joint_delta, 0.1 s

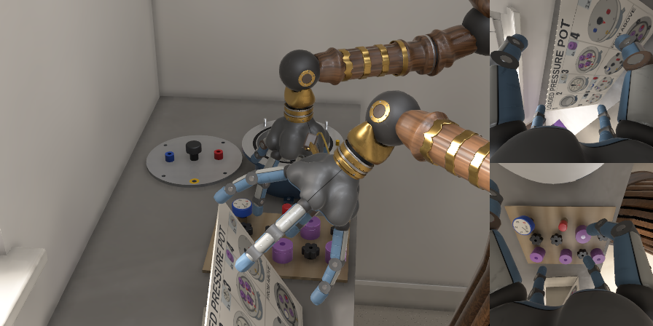R joints -16 -19 12 110 4 -91 -110, 401 -247 114, 1 0 -100, -42 91 -1, 173, tips 0 -141 160, 52 0 179, 0 52 179, -105 0 181. L joints 77 48 -131 126 -2 -70 119, 558 149 290, 64 -9 -77, -54 -76 -36, 195, tips 0 110 179, 110 0 179, 0 -110 179, -110 0 179. Torso joints 630. Base. Camera 811 1158 1078, -18 -83 -52, -98 22 -2

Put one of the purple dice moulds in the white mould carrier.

R481510498468500517454503t500496497i499500500m500500500r491500496 L501500499501499500500500r500500500 B500500500
